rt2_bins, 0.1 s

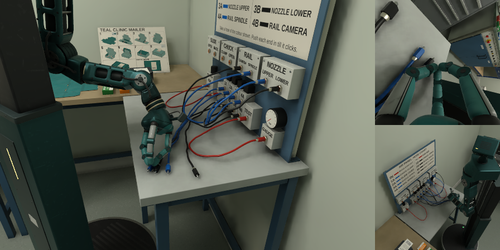R 65 -283 30, -68 -35 -64, -68 62 38, 2, tips 0 -8 153, 9 5 152, -7 4 153. Base. Camera -360 -697 444, 73 50 -46, 57 -82 2

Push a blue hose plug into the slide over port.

0 128 128 127 128 128 128 255 128 129 128 127 127 128 128 128 128 128 128 128
